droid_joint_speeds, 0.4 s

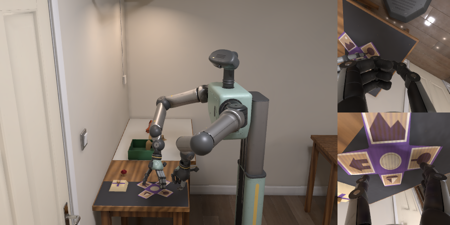R joints 74 25 -106 101 -47 -21 17, 483 11 42, 17 33 -93, -76 64 9, 124, tips 0 -68 148, 23 66 149, 0 74 146, -23 74 146. L joints 88 54 -119 137 -53 -29 86, 350 170 99, 15 -21 -97, -24 94 -24, 0, tips 0 0 145, 23 -11 108, 0 -11 108, -23 -11 108. Torso joints 832. Base. Camera 569 1810 1073, -10 -95 -31, -99 10 0

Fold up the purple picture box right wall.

[0.30, -0.27, 0.05, -0.83, -0.77, 1.03, -0.14, 0.00, 0.000, -0.009, -0.004, 0.000, 0.009, -0.003, 0.000, 0.000, 0.000, 0.000, 0.000, 0.000, -0.18, -0.68, 0.16, -0.31, -0.25, -0.08, 1.61, 1.00, 0.000, 0.000, 0.000, 0.000, 0.000, 0.000, 0.000, 0.000, 0.000, 0.000, 0.000, 0.000, -0.001, 0.000, 0.000, 0.000]
